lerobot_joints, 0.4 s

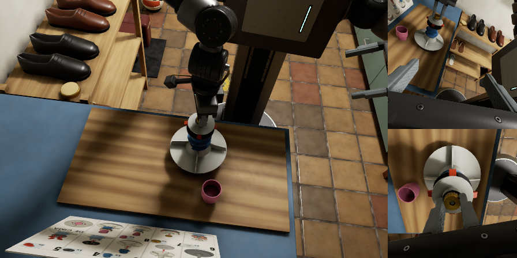R joints 126 21 -115 105 -70 29 63, 505 -166 1052, 0 0 -100, -94 -33 0, 25. L joints 72 63 -27 134 -62 37 -65, 374 189 1183, 4 -87 -49, -96 -17 22, 110. Torso joints 697. Base. Camera 997 -116 1743, -54 -8 -84, -21 98 5
{"right_j1.pos": 125.6, "right_j2.pos": 20.8, "right_j3.pos": -115.3, "right_j4.pos": 105.3, "right_j5.pos": -70.0, "right_j6.pos": 28.8, "right_j7.pos": 62.8, "right_grip.pos": 23, "left_j1.pos": 72.3, "left_j2.pos": 62.6, "left_j3.pos": -26.9, "left_j4.pos": 134.4, "left_j5.pos": -62.0, "left_j6.pos": 36.5, "left_j7.pos": -65.5, "left_grip.pos": 100, "t1.pos": 696.8, "forward.pos": 0.0, "left.pos": 0.0, "turn_left.pos": 0.0}

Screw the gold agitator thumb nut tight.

{"right_j1.pos": 125.2, "right_j2.pos": 21.1, "right_j3.pos": -114.7, "right_j4.pos": 105.4, "right_j5.pos": -70.6, "right_j6.pos": 28.5, "right_j7.pos": 116.6, "right_grip.pos": 0, "left_j1.pos": 72.4, "left_j2.pos": 62.6, "left_j3.pos": -26.9, "left_j4.pos": 134.4, "left_j5.pos": -62.1, "left_j6.pos": 36.4, "left_j7.pos": -65.4, "left_grip.pos": 100, "t1.pos": 696.7, "forward.pos": 0.0, "left.pos": 0.0, "turn_left.pos": 0.0}
